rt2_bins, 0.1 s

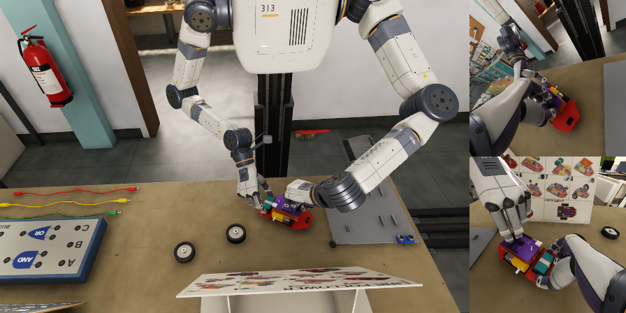R 381 -60 25, 16 51 -84, 96 -27 2, 33, tips 20 15 124, 16 82 125, 6 44 73, -10 40 65, -22 40 58. L 433 28 67, -3 -9 -100, 78 63 -8, 5, tips 21 -36 124, 24 -60 126, 5 -52 124, -10 -43 56, -22 -42 51. Base. Camera 932 -108 771, -72 -5 -70, -1 100 -7

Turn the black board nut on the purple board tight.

0 128 128 128 128 128 128 171 128 128 128 128 128 128 128 128 128 128 128 128 128 128 128 128 128 128 128 128 128 254 127 128 127 128 129 127 128 127 129 128 128 128 128 128 128 128 128 128
